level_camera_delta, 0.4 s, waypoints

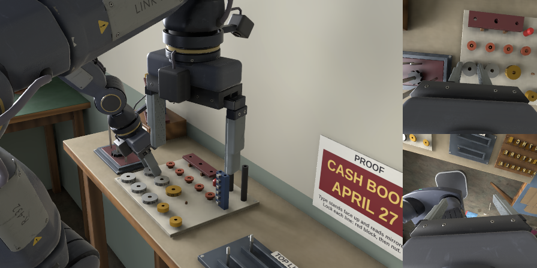R -9 268 555, 0 100 0, 78 0 -62, 110. L -119 550 1042, 35 91 23, 55 1 -84, 35. Camera 567, 0 41 91, 100 0 0

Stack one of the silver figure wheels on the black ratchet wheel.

R499500500500500500500 L495474504499501499490
